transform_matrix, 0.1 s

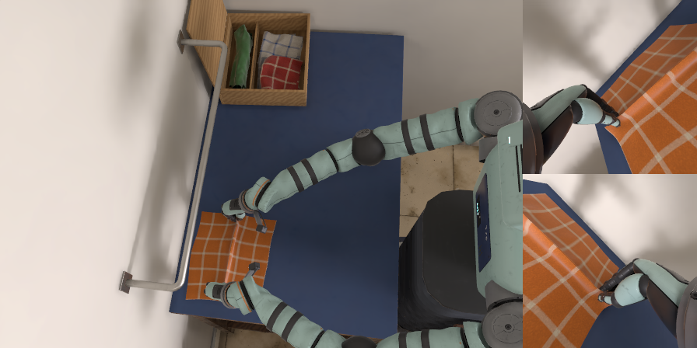R 699 -46 30, 0 3 -100, 100 -2 0, 0, tips 13 31 105, 19 42 106, 4 42 105. L 708 169 32, 0 -4 -100, -100 3 0, 0, tips 11 -34 106, 16 -45 106, 3 -44 106. Base. Camera 453 345 1364, 13 -37 -92, -99 -12 -9
right matrix: 0.021 1.000 -0.003 0.699 0.999 -0.021 0.033 -0.046 0.033 -0.003 -0.999 0.030; gripper: 0.000; thumb: 0.013 0.031 0.105; index: 0.019 0.042 0.106; middle: 0.004 0.042 0.105
left matrix: -0.030 -1.000 0.000 0.708 -0.999 0.030 -0.038 0.169 0.038 -0.001 -0.999 0.032; gripper: 0.000; thumb: 0.011 -0.034 0.106; index: 0.016 -0.045 0.106; middle: 0.003 -0.044 0.106
base: 0.000 0.000 0.000

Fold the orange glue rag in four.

right matrix: 0.019 1.000 -0.006 0.697 0.999 -0.019 0.033 -0.046 0.033 -0.006 -0.999 0.040; thumb: 0.014 0.048 0.099; index: 0.017 0.032 0.101; middle: 0.004 0.039 0.103
left matrix: -0.030 -1.000 -0.002 0.706 -0.999 0.030 -0.038 0.168 0.038 0.001 -0.999 0.042; thumb: 0.015 -0.056 0.099; index: 0.016 -0.031 0.101; middle: 0.003 -0.038 0.103
